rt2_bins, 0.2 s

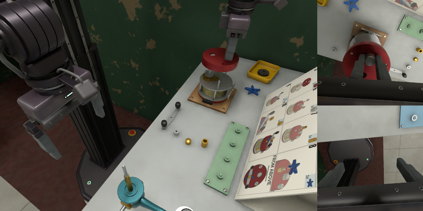R 209 -243 177, 0 0 -100, 0 -100 0, 110. L 387 187 185, 0 0 -100, 26 -96 0, 22. Base. Camera 485 -369 489, -39 60 -70, 86 51 -3

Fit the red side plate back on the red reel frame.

0 128 128 128 128 128 128 0 128 134 126 128 128 128 255 128 128 128
